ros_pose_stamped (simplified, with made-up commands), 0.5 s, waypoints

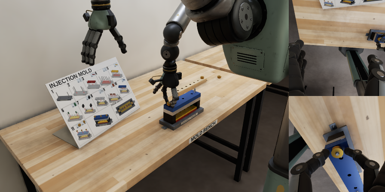R 405 61 127, 0 -1 -100, 95 -30 1, 30, tips 0 -24 145, 23 103 129, 0 23 147, -23 102 129. L 438 350 413, 0 0 -100, 0 -100 0, 126, tips 0 76 145, 23 -74 147, 0 -74 147, -23 -74 147. Base. Camera -247 810 655, 66 -60 -45, -69 -73 -4
right_pose: {position: {x: 0.4054, y: 0.0610, z: 0.1274}, orientation: {x: 0.808, y: 0.590, z: 0.000, w: 0.005}}
right_gripper: {position: 0.0296}
right_thumb: {thumb_x: 0.0000, thumb_y: -0.0243, thumb_z: 0.1448}
right_index: {index_x: 0.0230, index_y: 0.1027, index_z: 0.1289}
right_middle: {middle_x: 0.0000, middle_y: 0.0230, middle_z: 0.1469}
right_ring: {ring_x: -0.0230, ring_y: 0.1023, ring_z: 0.1295}
left_pose: {position: {x: 0.4383, y: 0.3504, z: 0.4128}, orientation: {x: 1.000, y: 0.000, z: -0.001, w: 0.001}}
left_gripper: {position: 0.1261}
left_thumb: {thumb_x: 0.0000, thumb_y: 0.0757, thumb_z: 0.1449}
left_index: {index_x: 0.0230, index_y: -0.0741, index_z: 0.1465}
left_middle: {middle_x: 0.0000, middle_y: -0.0741, middle_z: 0.1465}
left_ring: {ring_x: -0.0230, ring_y: -0.0741, ring_z: 0.1465}
base: {forward: 0.0000, left: 0.0000, turn_left: 0.000}

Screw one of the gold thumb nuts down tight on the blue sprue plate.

right_pose: {position: {x: 0.4054, y: 0.0607, z: 0.1274}, orientation: {x: 0.808, y: 0.589, z: -0.001, w: 0.004}}
right_gripper: {position: 0.0066}
right_thumb: {thumb_x: 0.0000, thumb_y: -0.0163, thumb_z: 0.1448}
right_index: {index_x: 0.0230, index_y: 0.1018, index_z: 0.1292}
right_middle: {middle_x: 0.0000, middle_y: 0.0184, middle_z: 0.1462}
right_ring: {ring_x: -0.0230, ring_y: 0.1024, ring_z: 0.1297}
left_pose: {position: {x: 0.4384, y: 0.3501, z: 0.4127}, orientation: {x: 1.000, y: 0.000, z: -0.001, w: 0.000}}
base: {forward: 0.0000, left: -0.0002, turn_left: 0.000}
